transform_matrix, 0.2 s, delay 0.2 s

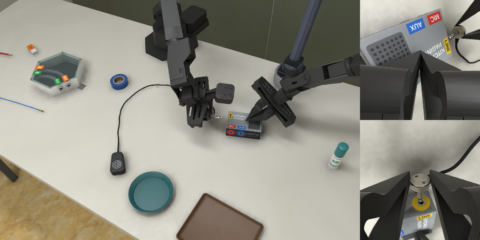R 291 -111 32, -35 17 -92, -85 -48 23, 21. L 242 -4 50, 38 -55 -75, -4 -82 57, 0. Camera 782 266 786, -44 -45 -78, -64 77 -9
right matrix: 0.401 -0.847 -0.350 0.291 -0.862 -0.478 0.170 -0.111 -0.311 0.233 -0.921 0.032; gripper: 0.021
left matrix: 0.926 -0.041 0.375 0.242 0.185 -0.818 -0.545 -0.004 0.329 0.574 -0.750 0.050; gripper: 0.000

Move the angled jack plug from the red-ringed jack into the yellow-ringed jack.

right matrix: 0.391 -0.847 -0.361 0.288 -0.875 -0.463 0.139 -0.107 -0.285 0.261 -0.922 0.030; gripper: 0.011
left matrix: 0.926 -0.040 0.375 0.242 0.186 -0.817 -0.545 -0.004 0.329 0.575 -0.750 0.050
